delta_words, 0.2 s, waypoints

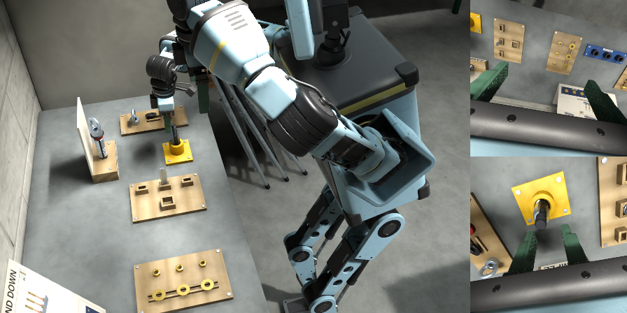R -242 977 1260, -3 100 -1, 17 -1 -98, 36. L -92 594 881, 0 100 1, 22 1 -98, 110. Base. Camera 1109, -2 66 75, 100 3 0

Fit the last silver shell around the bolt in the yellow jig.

R left 2 up 19 near 29 cw 15 L right 0 B500500500
